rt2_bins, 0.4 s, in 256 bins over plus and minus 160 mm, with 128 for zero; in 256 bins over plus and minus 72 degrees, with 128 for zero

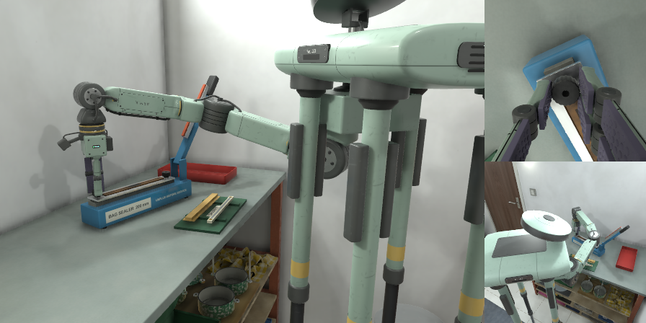R 409 603 106, 0 0 -100, 98 19 1, 25. Base. Camera -694 552 436, 92 -30 -24, -31 -95 1

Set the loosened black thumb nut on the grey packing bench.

0 128 128 129 128 128 208 219 128 128 128
